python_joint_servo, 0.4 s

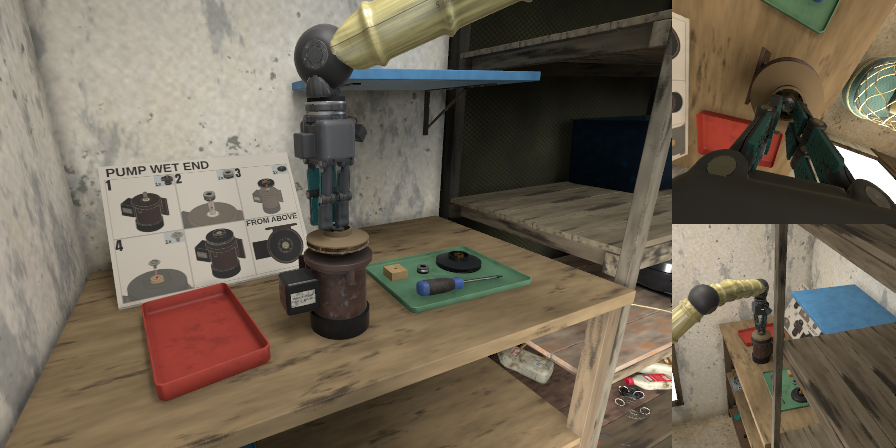R joints 130 7 40 74 144 70 133, 863 8 206, 0 1 -100, -100 9 0, 17. Torso joints 528. Camera 392 316 365, 79 -54 -30, -57 -82 -3
arm.servo_j([2.271, 0.122, 0.702, 1.286, 2.517, 1.227, 2.326])
arm.gripper.move(0.017)
torso.move(0.528)

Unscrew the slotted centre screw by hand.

arm.servo_j([2.269, 0.114, 0.687, 1.288, 2.528, 1.212, 2.389])
